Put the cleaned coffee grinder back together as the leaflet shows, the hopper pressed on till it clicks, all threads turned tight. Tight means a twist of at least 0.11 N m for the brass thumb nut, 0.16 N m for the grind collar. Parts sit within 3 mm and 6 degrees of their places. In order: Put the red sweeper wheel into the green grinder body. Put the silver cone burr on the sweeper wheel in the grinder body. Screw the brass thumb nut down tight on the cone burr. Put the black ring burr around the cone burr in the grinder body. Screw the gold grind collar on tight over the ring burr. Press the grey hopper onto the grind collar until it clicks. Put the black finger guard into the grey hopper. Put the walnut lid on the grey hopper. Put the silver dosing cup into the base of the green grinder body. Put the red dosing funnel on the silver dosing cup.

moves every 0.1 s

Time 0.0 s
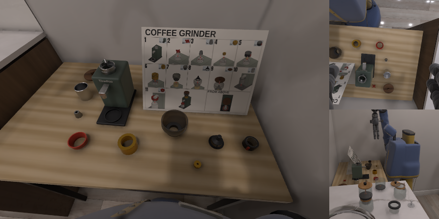C551 R419482308499600500400499508152t500408677i515590678m485590678e521419264 E504550

R500499499
R500500499
Re502498506
Re505496511
Re507494516
Re507493520
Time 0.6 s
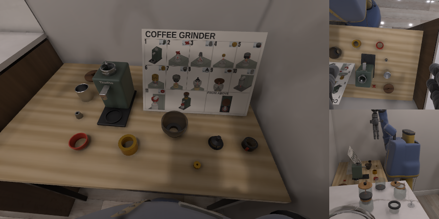C551 R419484308500600500400500508152t500408677i515590678m485590678e523420268 E504550

Re508492523
Re509491524
R500500498e509490525
Re509489526
R500499498e508488527
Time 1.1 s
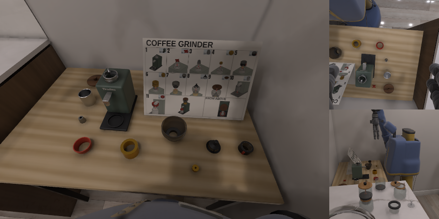C551 R419493308500600500400500508152t500408677i515590678m485590678e527423280 E504550

Re507488527
Re507488525
Re506488524
Re505488523
Re504489522
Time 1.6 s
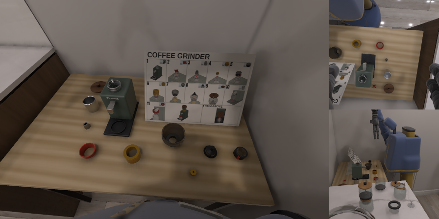C551 R419504308500600500400500508152t500408677i515590678m485590678e530427292 E504550

Re503489521
Re503489520
R500498498e503489519
Re502489518
Re502491516
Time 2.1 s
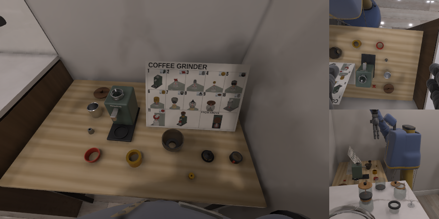C551 R419515308500600500400500508152t500408677i515590678m485590678e531432301 E504550

Re501493513
Re501494510
Re501495508
R500498498
Re501498505
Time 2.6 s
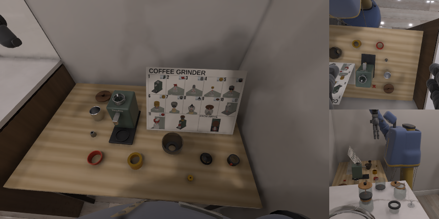C551 R419521308500600500400500508152t500408677i515590678m485590678e531435306 E504550

hold
hold
hold
hold
hold
B499502500
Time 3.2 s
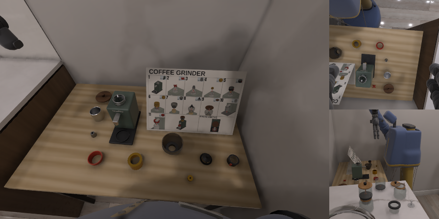C551 R419522308500600500400500508152t500408677i515590678m485590678e531435307 E504550

B496506499
B492513498
B488519497
B484525496
B480530495
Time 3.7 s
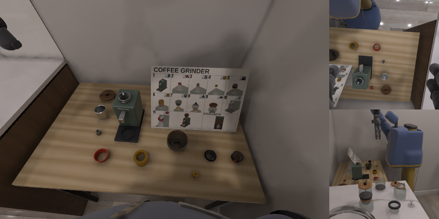C551 R418522307500600500400500508152t500408677i515590678m485590678e530435306 E504550

B477535494
B474540493
B471545492
B469550491
B467553491
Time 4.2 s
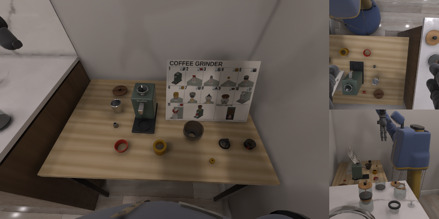C551 R419522308499600500400499508152t500408677i515590678m485590678e530435306 E504550

B465556491
B463558490
R499499499 B461560490
B461561490
B461562490
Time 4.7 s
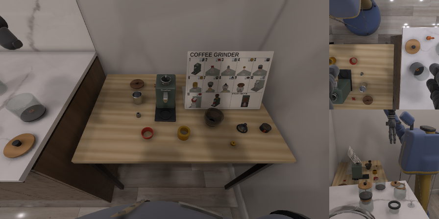C551 R419522308500600500400500508152t500408677i515590678m485590678e531435307 E504550

B461562489
B461561490
B461560490
B463558490
B465556490
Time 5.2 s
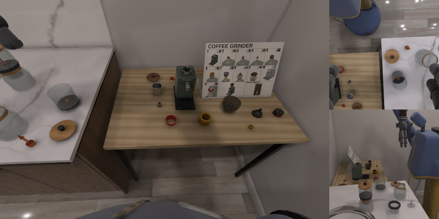C551 R419522308500600500400500508152t500408677i515590678m485590678e531435307 E504550

B466553491
B468549492
B472545493
B475541493
B477535494
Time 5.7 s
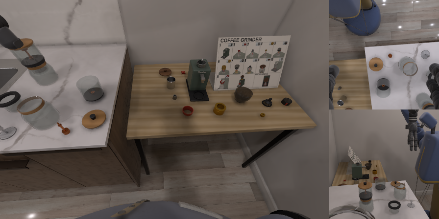C551 R419522308500600500400500508152t500408677i515590678m485590678e531435307 E504550

B480530495
B484525496
B488519497
B492512498
B496506499
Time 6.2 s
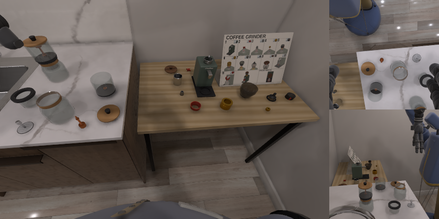C551 R419522308500600500400500508152t500408677i515590678m485590678e532435307 E504550

hold
hold
hold
hold
hold
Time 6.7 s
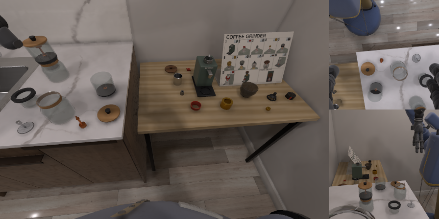C551 R419522308500600500400500508152t500408677i515590678m485590678e531435306 E504550

hold
hold
E497498
E479486
E451469
E427453
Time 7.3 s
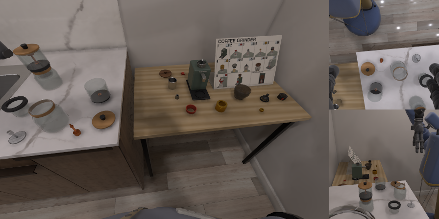C548 R413523301500600500400500501152t500408677i515590678m485590678e525436308 E500548

E422450
E440462
hold
hold
hold
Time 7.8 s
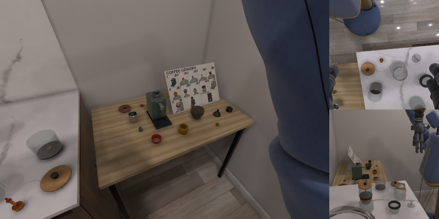C537 R397527271500600500404500472152t500408677i515590678m485590678e502440310 E483537

hold
hold
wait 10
R503501511500497500500t500501500i500499500m500499500e512493496
R506503525500493500500t500510500i500490500m500490500e521490498
R511504540500488500500t500512500i500488500m500488500e524494508
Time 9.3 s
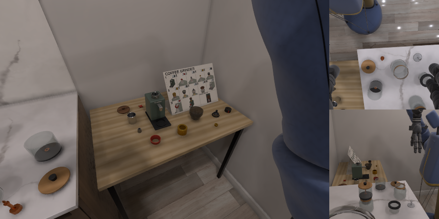C537 R398527276500600500406500467152t500411677i515587679m485587679e506438309 E483537

R514506552500485500500t500511499i500489499m500489499e525499517
R515508558500483500500t500508499i500490499m500490499e525501519
R515509559500483500500t500507500i500489500m500489500e524501517
R515510559501483500500t500506500i500488500m500488500e522501514
R514510558501482500500t500506500i500488500m500488500e520501512
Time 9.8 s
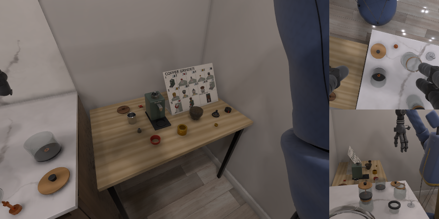C537 R406532306500600499420499440119t500426677i515568678m485568678e519438317 E483537

R514511558501482500500t500507500i500488500m500488500e516506517
R514512558501483500500t500508500i500488500m500488500
R514513558501483500500t500508500i500488500m500488500
R514512557501482500500t500509500i500488498m500488498
R514513557501482500500t500509500i500488493m500488493
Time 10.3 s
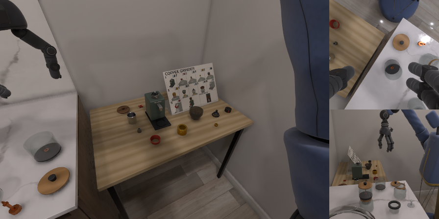C537 R414539338500600499444499417090t500438677i515550678m485550678e527441325 E483537

R514515557501482500500t500510500i500488488m500488488e506504508
R514516557501482500500t500510500i500487485m500487485e504504507
R514515557502482500500t500510499i500489489m500489489e502505508
R514516556502482500500t500512491i500497494m500497494e499507510
R513517556501482501500t500512486i500498498m500498498e497508510
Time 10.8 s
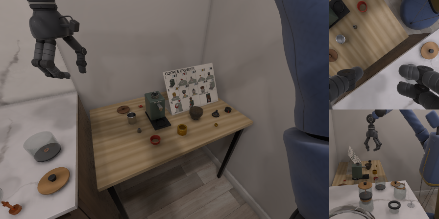C537 R423548370500600499475499403056t500454675i515532661m485532661e529444330 E483537

R513519556501482501500t500511484i500499499m500499499
R514520556502482500500t500510492i500498499m500498499
R514521555502482500500t500509501i500491497m500491497
R513521554501481500500t500497503i500499500m500499500e495524528
R514522554501481500500t500498497e498533538
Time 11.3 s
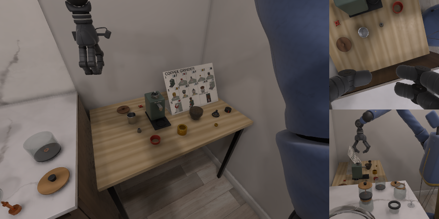C537 R431559400500600499510499401036t500468663i515527659m485527659e526451339 E483537

R514525554501482500500t500499495e500540542
R514526553502482500500t500501497e498542540
R513527552502481500500t500506498i500494498m500494498e496542536
R513528550501481500500t500501499i500501500m500501500e491537528
R513530549501482500500t500501500e489537525
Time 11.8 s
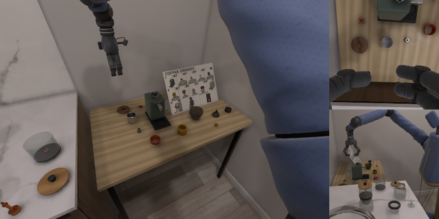C537 R440574429500600499544499410035t500469658i515527659m485527659e526471357 E483537

R513532548501482500500e488539524
R513535548502481500500e487542524
R513538545502481500500e487543523
R513541542501482500500e486546522
R512543539501482500500e487550522
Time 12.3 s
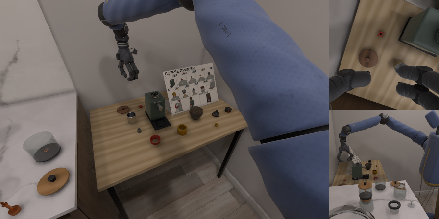C537 R448594455500600499572499430040t500468659i515530660m485530660e520491369 E483537

R512547536501482500500e487552520
R511551531502483500500e489553519
R510555525502484500500e492555518
R509559517501486501500e497553517
R507560509501487501500e502552516
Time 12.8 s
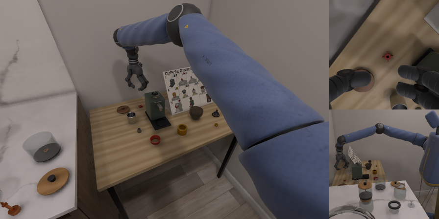C538 R455623470500600499589499455040t500468659i515530660m485530660e517516378 E483537

R504557499501490500500e507542512
R502550492501494500500e508532509
R501535491501497500500e506523506
R499521494e504523505
R499509497e500517503
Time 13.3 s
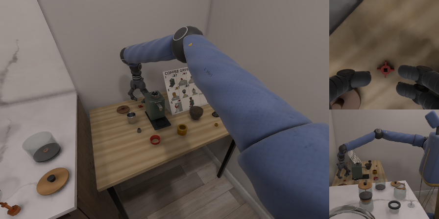C538 R456646469500600500594500466040t500468659i515530660m485530660e522530383 E483537

hold
hold
hold
hold
hold
R499497497
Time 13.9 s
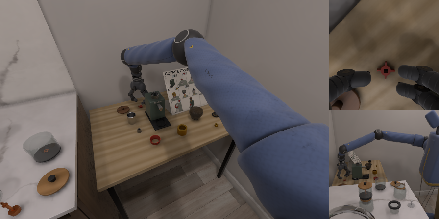C537 R457648469500600500594500465040t500468659i515530660m485530660e522532383 E483537

hold
hold
R500498498
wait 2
R498505498500498500500
R496514496500497500500
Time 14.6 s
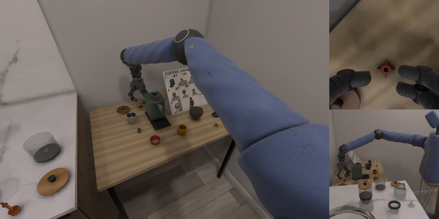C537 R456648469500600500594500466040t500468659i515530660m485530660e522532383 E483537

R496521496501497500500
R498522497501498500500
R500518498e496523502
R500511498e497523502
R500505499e497515501
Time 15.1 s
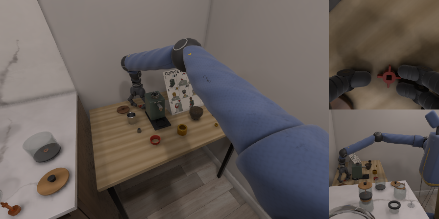C537 R455657468500600500595500469039t500468659i515530659m485530659e522539384 E483537

hold
Rt500499500
Ri500501501m500500501
Rt500501501i500500502
Rt500505500i500496501m500496501
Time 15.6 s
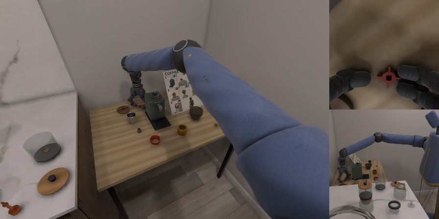C537 R455658468500600500595500469039t500468658i515530659m485530659e522540385 E483537

hold
Rt500504500i500496501m500496501
Rt500503501i500496501m500496501
Ri500496501m500496501
Rt500497501i500496501m500496501
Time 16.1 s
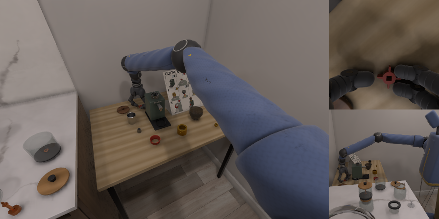C537 R455658468500600500595500469028t500474658i515524659m485524659e522540385 E483537

Ri500496501m500496501
Ri500496501m500496501
Ri500496501m500496501
Ri500496501m500496501
Ri500496501m500496501
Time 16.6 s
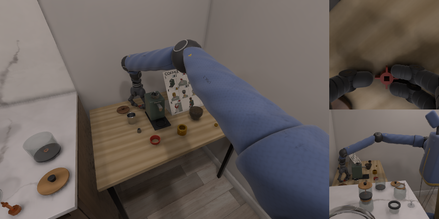C537 R455658468500600500595500469025t500472658i515519659m485519659e522540385 E483537

Ri500496501m500496501
Ri500496501m500496501
Ri500496501m500496501
Ri500496501m500496501
Ri500501501m500496501
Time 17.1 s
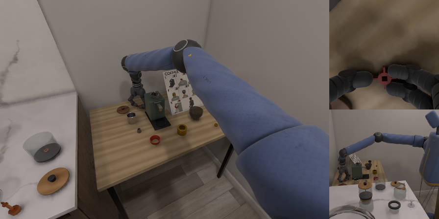C537 R455658468500600500595500469021t500471658i515515659m485514659e522540385 E483537

Rm500496501
Rt500504500i500500501m500501500
Rt500506500i500498500m500500499
Rt500506499
Ri500497500m500498500
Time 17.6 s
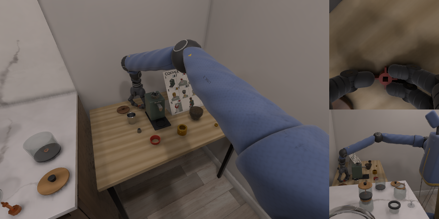C537 R455658468500600501595500469019t500474658i515515659m485514659e522540385 E483537

Rm500497500
Rt500504500
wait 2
R500500498
R500496498
R500491498
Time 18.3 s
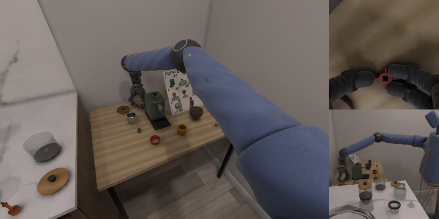C537 R455657468500600500595500469018t500474659i515515660m485514660e522540384 E483537

R500486498500499500500i500496498m500497498
R501476499500497500500
R503467500500494500500
R506454500500490500500
R509445499500486500500
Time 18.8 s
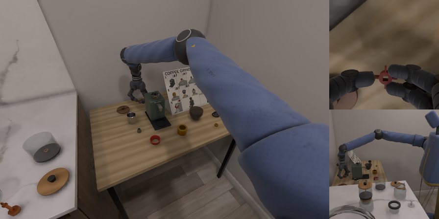C538 R457643468500600500598500478018t500474659i515515660m485514660e524530383 E483537

R512440495500484500500
R516441492500484500500
R520443486499483500500
R523446481499483499500
R526451474500483499500
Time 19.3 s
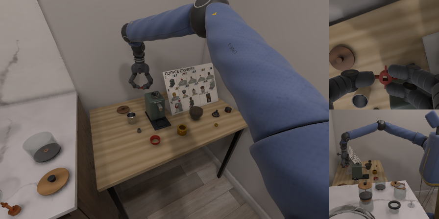C537 R466613463500600501600500509018t500474659i515515660m485514660e537505378 E483537

R530457468500484500500
R534467461499485500500
R535478456499487500500
R531490458499490499500
R525499464498493499500
